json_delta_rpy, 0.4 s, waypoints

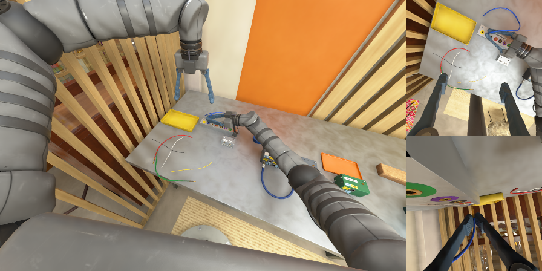R 703 66 869, 32 88 -34, -94 34 0, 4. L 543 113 1115, 0 0 -100, 0 -100 0, 124. Camera 96 11 1423, 64 10 -76, 15 -99 0

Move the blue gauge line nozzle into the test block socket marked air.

{"right": {"position": {"x": 0.0, "y": 0.0, "z": 14.6}, "rotation": {"roll": 0.0, "pitch": 0.0, "yaw": 0.1}, "grip": 0.00}, "left": {"position": {"x": 0.2, "y": 0.1, "z": -0.2}}}
